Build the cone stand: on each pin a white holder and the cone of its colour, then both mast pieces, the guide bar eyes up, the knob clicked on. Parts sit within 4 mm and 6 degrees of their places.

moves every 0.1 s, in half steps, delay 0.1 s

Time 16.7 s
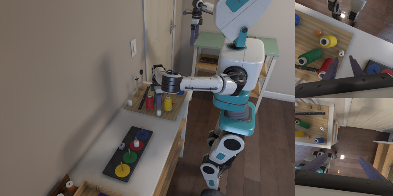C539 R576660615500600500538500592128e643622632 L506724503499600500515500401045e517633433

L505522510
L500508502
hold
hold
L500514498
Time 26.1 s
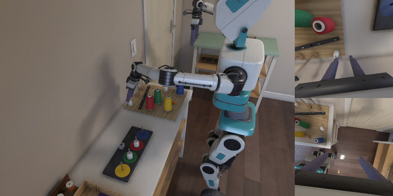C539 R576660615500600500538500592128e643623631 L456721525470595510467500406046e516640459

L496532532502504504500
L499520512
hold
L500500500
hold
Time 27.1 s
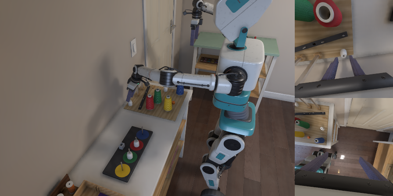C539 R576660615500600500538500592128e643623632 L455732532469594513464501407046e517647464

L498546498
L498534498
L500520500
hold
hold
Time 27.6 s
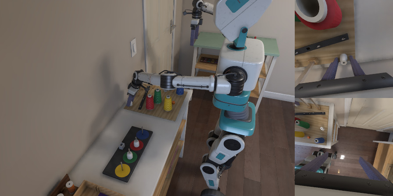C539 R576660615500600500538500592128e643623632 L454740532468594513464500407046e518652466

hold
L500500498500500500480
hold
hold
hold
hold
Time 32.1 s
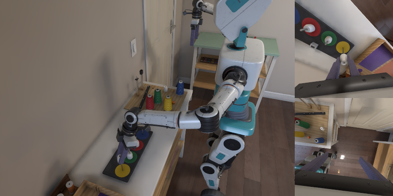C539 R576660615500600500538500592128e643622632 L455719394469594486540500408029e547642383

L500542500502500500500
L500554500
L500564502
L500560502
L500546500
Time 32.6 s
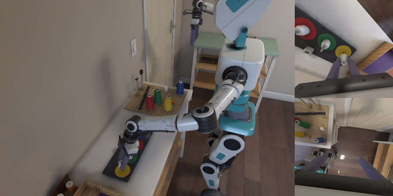C539 R576660615500600500538500592128e643622632 L455733394469594487540500408029e544645385

L500526500
hold
hold
hold
L500502500500500500517
hold
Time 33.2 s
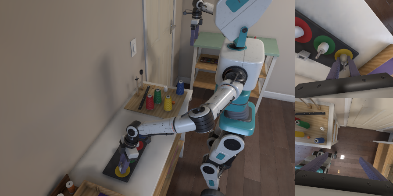C539 R576660615500600500538500592128e643622632 L455738394469594487540500408029e543645386

hold
L500500500
hold
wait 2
L500476500
L500448500
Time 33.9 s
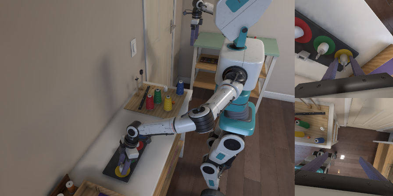C539 R576660615500600500538500592128e643622632 L455737394469594487540500408046e544645385

L500424502
L503416510
L512430527500496498500
L519452549502492494500
L529472576503490492500
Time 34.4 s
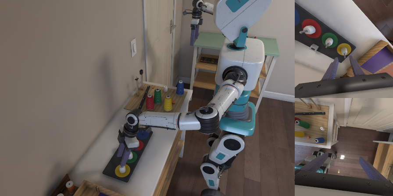C539 R576660615500600500538500592128e643622632 L457718399470594487542501409046e547642383

L537486596505488490500
L539490604505488490500e472484524
L539492606505486488500e466480530
L541492605507486487500e466480532
L541494605507488489500
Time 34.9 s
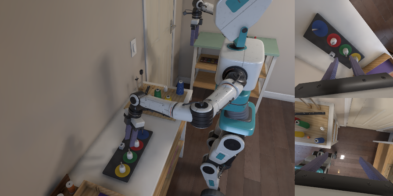C539 R576660615500600500538500592128e643622632 L467714425480597488552500415046e539638390

L541492605507488489500
L541492605507486489500
L539492606509486489500
L539492606509488489500
L539490606509488491500e466480554
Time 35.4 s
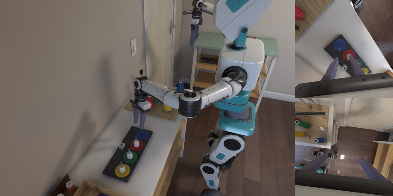C539 R576660615500600500538500592128e643622632 L477712451490599492562500421046e531636399

L539492606507486491500e468482556
L539490606509486491500e470490556
L539492606509488491500e472494558
L539492606509488491500e474492562
L539490606509486491500
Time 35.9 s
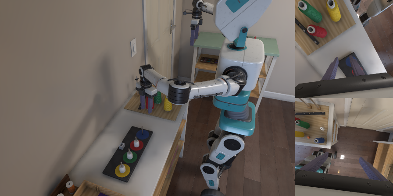C539 R576660615500600500538500592128e643623631 L489710483499600499572500430046e521632418

L539490606509486491500
L537492608511488491500
L540494608512488493500
L540496608510486493500
L539498608510486493500e493498569
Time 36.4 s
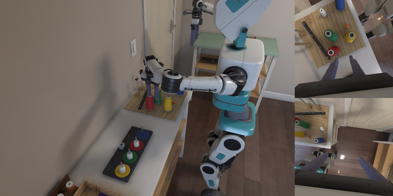C539 R576660615500600500538500592128e643623632 L500708512506599508580500440046e516632437

L537500606512488493500e495500573
L537498606512488495500
L538500608512486495500
L538508608512486493500
L537518604512488493500
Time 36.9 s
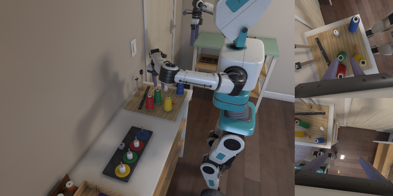C539 R576660615500600500538500592128e643622632 L510708542511598518587500451046e516634458

L535530602512488495500
L533542598512488497500
L532552592512488497500
L528556584510490497500
L518554559508492499500
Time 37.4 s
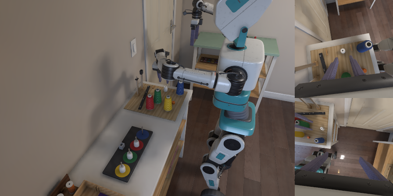C539 R576660615500600500538500592128e643622632 L520718568513595529592499461046e521644477

L510546533
L503526512
L500510502502500500500
hold
L498500500500500500500
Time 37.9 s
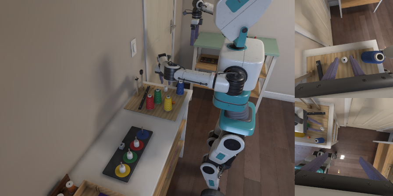C539 R576660615500600500538500592128e643622632 L522726575512594532593500464046e523648480

L500500500
L500502500
L500514498
L500528498
L500542498
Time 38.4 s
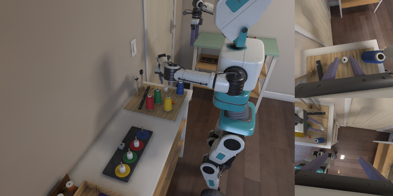C539 R576660615500600500538500592128e643622632 L522728575512594532593500464046e523649480

L500550500e505520508
L500546500
L500534500
L500518500
hold
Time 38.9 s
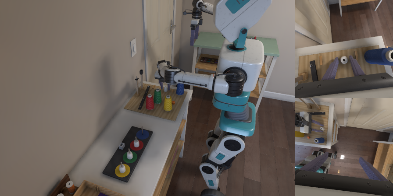C539 R576660615500600500538500592128e643623631 L522739575512594532593500464046e524654482

hold
hold
L500500500500500500480
hold
hold
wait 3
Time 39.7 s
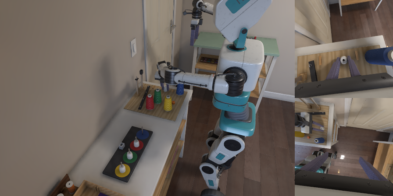C539 R576660615500600500538500592128e643623631 L522739575512594532593500464030e524654482

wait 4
L500480496500500500504
L497458486
L488436467
L480426449
L478420441
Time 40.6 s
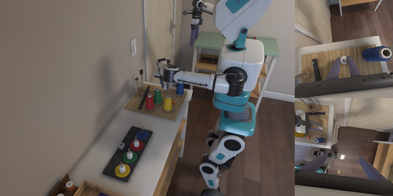C539 R576660615500600500538500592128e643623631 L521731571512594532593501464030e521649477

L480420437
L478422435
L477428431
L473444422
L470464414
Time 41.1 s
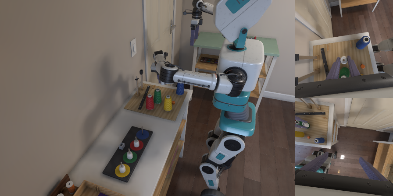C539 R576660615500600500538500592128e643623631 L515710554512594532593501464030e516637458

L468484408e498490418
L465496404e504494414
L465502402
L465506402
L465508402
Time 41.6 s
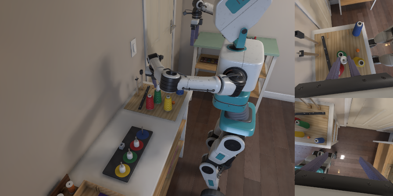C539 R576660615500600500538500592128e643623631 L506705529512594532593501464030e516634434

L465508402
L465510402
L465510402
L465508402e530504436
L465508402
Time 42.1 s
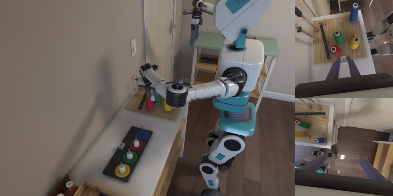C539 R576660615500600500538500592128e643623631 L495708499512594532593500464030e524639410

L465508402
L465510402
L465508404
L465510404
L468514408
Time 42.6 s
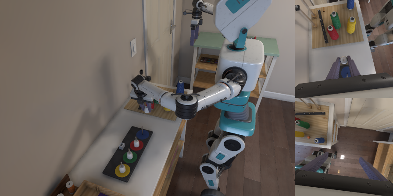C539 R576660615500600500538500592128e643623631 L486710472512594532593500464030e532642397

L470520418
L480530445
L490534475
L495522490e498500502
L498508498e498496502
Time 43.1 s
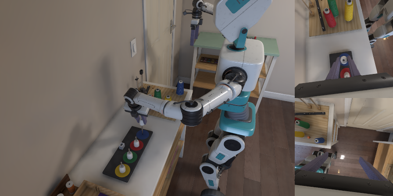C539 R576660615500600500538500592128e643623631 L480716457513594532593500463030e534644394

Le500498500
hold
hold
L500512500
L500524502
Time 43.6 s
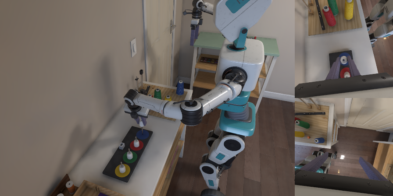C539 R576660615500600500538500592128e643623631 L480717457512594532593500464030e534644394

L500536502
L500542500
L500556498
L500564500
L500560500
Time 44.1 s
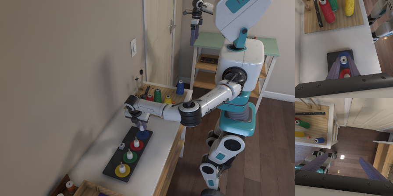C539 R576660615500600500538500592128e643623631 L480727457513594532593500463030e533647396

L500546500
L500526500
hold
hold
L500502500500500500516
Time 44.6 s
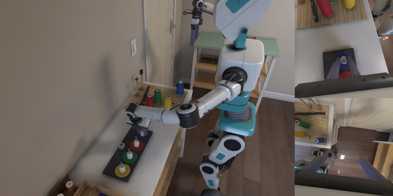C539 R576660615500600500538500592128e643623631 L480737457512594532593500464030e532650397

hold
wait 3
L500498500
hold
hold
hold
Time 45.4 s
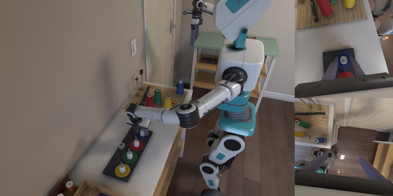C539 R576660615500600500538500592128e643623631 L480738457512594532593500464046e532650397

L500480500500500500524
L500456500e502478494
L500434500
L500422504
L503428518496500500500
